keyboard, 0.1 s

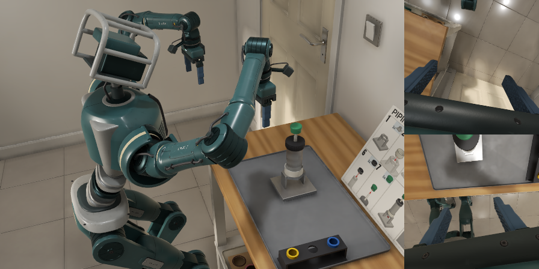R 107 704 1066, 0 100 0, 40 0 -92, 72. L -92 781 1500, 0 100 0, -40 0 92, 110. Base. Camera 1805, -5 58 81, 100 8 0

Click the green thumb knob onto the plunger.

esc
